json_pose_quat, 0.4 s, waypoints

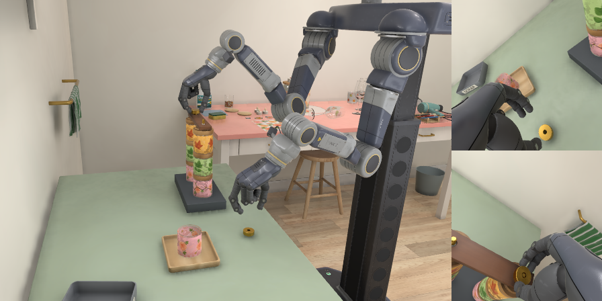R 578 -65 1073, 0 0 -100, 99 -11 0, 22, tips 16 29 124, 23 66 125, 6 65 124, -10 43 56, -22 42 51. L 505 266 885, -2 -4 -100, -100 2 2, 40, tips 15 -19 124, 24 -74 126, 6 -74 125, -10 -41 66, -21 -39 59. Base. Camera 838 1118 1344, -28 -91 -32, -96 28 3
{"right": {"position": [0.578, -0.065, 1.073], "rotation": [0.001, 0.745, 0.667, -0.002], "gripper": 0.022, "thumb": [0.016, 0.029, 0.124], "index": [0.023, 0.066, 0.125], "middle": [0.006, 0.065, 0.124], "ring": [-0.010, 0.043, 0.056], "little": [-0.022, 0.042, 0.051]}, "left": {"position": [0.505, 0.266, 0.885], "rotation": [0.021, 0.700, -0.714, 0.005], "gripper": 0.040, "thumb": [0.015, -0.019, 0.124], "index": [0.024, -0.074, 0.126], "middle": [0.006, -0.074, 0.125], "ring": [-0.010, -0.041, 0.066], "little": [-0.021, -0.039, 0.059]}, "base": [0.000, 0.000, 0.000]}

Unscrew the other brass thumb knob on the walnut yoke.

{"right": {"position": [0.579, -0.065, 1.072], "rotation": [0.002, 0.728, 0.685, 0.002], "gripper": 0.007, "thumb": [0.017, 0.048, 0.118], "index": [0.022, 0.058, 0.123], "middle": [0.006, 0.059, 0.122], "ring": [-0.011, 0.043, 0.056], "little": [-0.022, 0.042, 0.050]}, "left": {"position": [0.506, 0.267, 0.885], "ring": [-0.010, -0.041, 0.065], "little": [-0.022, -0.040, 0.059]}}
